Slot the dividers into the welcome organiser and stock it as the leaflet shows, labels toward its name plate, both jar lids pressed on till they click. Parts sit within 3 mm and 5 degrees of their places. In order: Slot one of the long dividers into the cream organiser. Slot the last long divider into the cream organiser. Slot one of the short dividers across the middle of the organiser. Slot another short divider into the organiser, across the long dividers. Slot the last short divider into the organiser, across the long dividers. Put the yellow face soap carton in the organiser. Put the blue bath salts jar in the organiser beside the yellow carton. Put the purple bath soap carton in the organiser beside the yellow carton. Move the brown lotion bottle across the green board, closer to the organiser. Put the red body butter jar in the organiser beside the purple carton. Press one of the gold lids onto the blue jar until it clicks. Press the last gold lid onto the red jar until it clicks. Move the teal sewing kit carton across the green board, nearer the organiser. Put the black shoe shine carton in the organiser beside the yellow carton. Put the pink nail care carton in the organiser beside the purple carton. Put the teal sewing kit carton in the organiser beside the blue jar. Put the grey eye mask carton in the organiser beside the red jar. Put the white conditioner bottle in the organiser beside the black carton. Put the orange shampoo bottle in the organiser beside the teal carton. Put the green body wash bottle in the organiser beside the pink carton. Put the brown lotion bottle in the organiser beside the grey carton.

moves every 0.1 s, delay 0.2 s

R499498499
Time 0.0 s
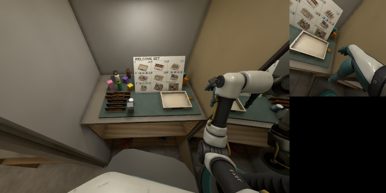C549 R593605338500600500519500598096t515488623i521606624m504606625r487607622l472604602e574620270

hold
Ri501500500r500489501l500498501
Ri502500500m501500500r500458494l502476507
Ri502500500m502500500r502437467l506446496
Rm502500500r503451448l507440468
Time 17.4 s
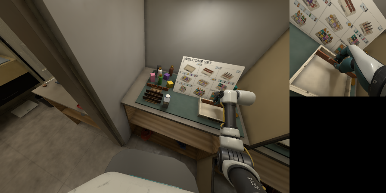C549 R632644357502600505532495595000t515539624i524553625m506553626r490543555l478542550e589617263

R498499499499501497500
R498501499
R498502499
hold
hold
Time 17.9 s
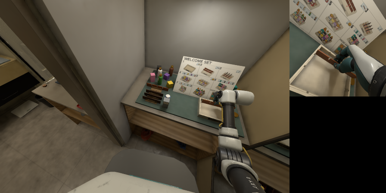C549 R632645357504600504532495595000t515539624i524553625m506553626r490543555l478542550e588617263

hold
hold
R499499500t500514495i498493497
R499500500500499500500
R498502500
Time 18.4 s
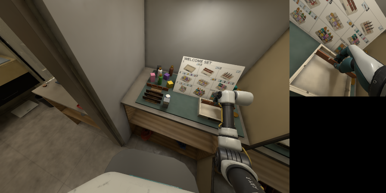C549 R632646357504600504532495595000t515539624i524553625m506553626r490543555l478542550e588617263

R499503499
R498502499
R497501500
R497500500501500500500
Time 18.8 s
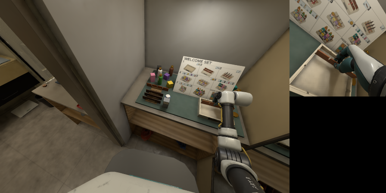C549 R632647357504600504531495595000t514539624i523553625m506553626r490543555l478542550e588617263

R499501499501500501500
R500500499501500502500
R501500499
R500499499
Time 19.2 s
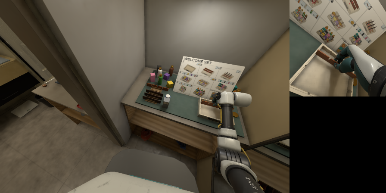C549 R632648357503600505532495595000t514539624i523553625m506553626r490543555l478542550e588618262

hold
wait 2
R499501499500500501500
R499503499
R499504499
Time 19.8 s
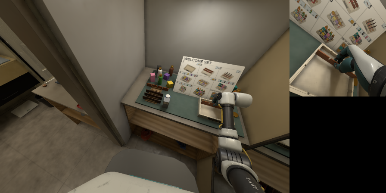C549 R632649357502600505532495595000t514539624i523553625m506553626r490543555l478542550e588617262

R498504499
R498504499
R499504499
R499504499
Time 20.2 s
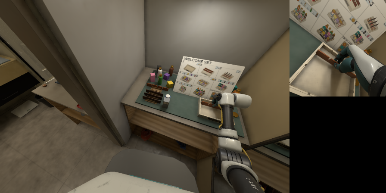C549 R632651357501600505532495595000t514539624i523553625m506553626r490543555l478542550e588618262

R499505499
R498504499
hold
hold
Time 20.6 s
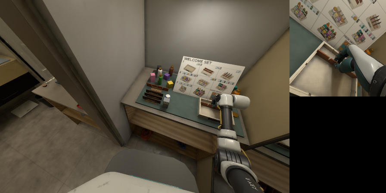C549 R632654357501600505532495595000t514539624i523553625m506553626r490543555l478542550e587618262

R499499500
hold
hold
Rt500512496i499494498m500493497
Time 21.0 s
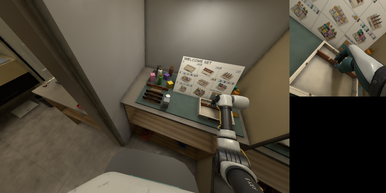C549 R632654357501600505532495595000t514539624i523553625m506553626r490543555l478542550e587618262

Rt500505499i500498499m500497499
Rt500499500i500501500m500501500
Rt500497500i500503500m500503500
Rt500496500i500505500m500505500
Rt500491499i500510500m500512499r500499504l500499503
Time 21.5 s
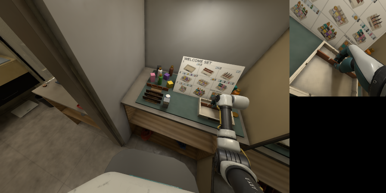C549 R632654357501600505532495595001t514538625i523554625m506553626r490543555l478542550e587618262

Rt501493500i500508500m500509499
Rt501496500r500498507l501498506
Rr500499504l501499503
R499498499
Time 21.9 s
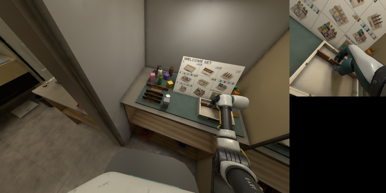C549 R632654357501600505532495595018t514530624i523563625m506563625r490542558l478541553e587618262

Rr500500502l500500502
hold
R499497499r500500502
R499491499r500500502l501500502
R498484499
